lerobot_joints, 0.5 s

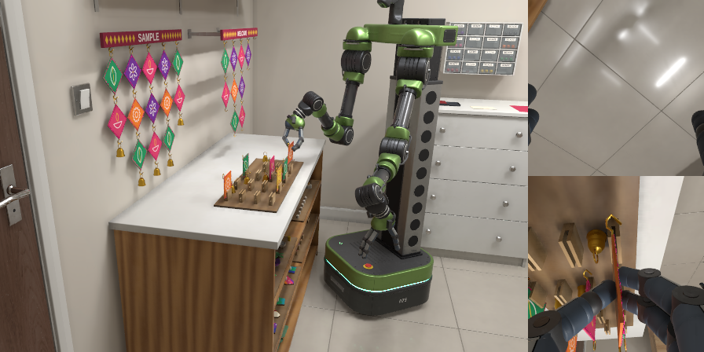R joints -29 10 124 -24 -90 -115, 534 12 879, 29 41 -86, -82 57 0, 0, tips 0 -7 145, 12 8 146, -12 7 147. L joints 41 32 52 -27 -114 -45, 442 594 633, 0 0 -100, -100 0 0, 126, tips 0 75 145, 12 -74 147, -12 -74 147. Torso joints 486. Base. Camera 1390 1824 1423, -35 -88 -32, -93 37 1
{"right_j1.pos": -28.8, "right_j2.pos": 9.7, "right_j3.pos": 123.7, "right_j4.pos": -24.0, "right_j5.pos": -89.7, "right_j6.pos": -114.6, "right_grip.pos": 0, "right_thumb_x.pos": 0.0, "right_thumb_y.pos": -6.6, "right_thumb_z.pos": 145.1, "right_index_x.pos": 11.5, "right_index_y.pos": 8.4, "right_index_z.pos": 146.4, "right_middle_x.pos": -11.5, "right_middle_y.pos": 7.2, "right_middle_z.pos": 147.1, "left_j1.pos": 40.8, "left_j2.pos": 32.5, "left_j3.pos": 51.5, "left_j4.pos": -27.3, "left_j5.pos": -113.8, "left_j6.pos": -45.2, "left_grip.pos": 100, "left_thumb_x.pos": 0.0, "left_thumb_y.pos": 75.2, "left_thumb_z.pos": 145.4, "left_index_x.pos": 11.5, "left_index_y.pos": -74.1, "left_index_z.pos": 146.5, "left_middle_x.pos": -11.5, "left_middle_y.pos": -74.1, "left_middle_z.pos": 146.5, "t1.pos": 485.7, "forward.pos": 0.0, "left.pos": 0.0, "turn_left.pos": 0.0}

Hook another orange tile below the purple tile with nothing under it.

{"right_j1.pos": -23.3, "right_j2.pos": 22.9, "right_j3.pos": 131.7, "right_j4.pos": -20.4, "right_j5.pos": -107.1, "right_j6.pos": -124.4, "right_grip.pos": 0, "right_thumb_x.pos": 0.0, "right_thumb_y.pos": 6.0, "right_thumb_z.pos": 139.4, "right_index_x.pos": 11.5, "right_index_y.pos": -0.7, "right_index_z.pos": 141.8, "right_middle_x.pos": -11.5, "right_middle_y.pos": -4.5, "right_middle_z.pos": 141.8, "left_j1.pos": 40.8, "left_j2.pos": 32.3, "left_j3.pos": 51.8, "left_j4.pos": -27.3, "left_j5.pos": -113.9, "left_j6.pos": -45.3, "left_grip.pos": 100, "left_thumb_x.pos": 0.0, "left_thumb_y.pos": 75.2, "left_thumb_z.pos": 145.4, "left_index_x.pos": 11.5, "left_index_y.pos": -74.1, "left_index_z.pos": 146.5, "left_middle_x.pos": -11.5, "left_middle_y.pos": -74.1, "left_middle_z.pos": 146.5, "t1.pos": 485.6, "forward.pos": 0.0, "left.pos": 0.1, "turn_left.pos": 0.0}
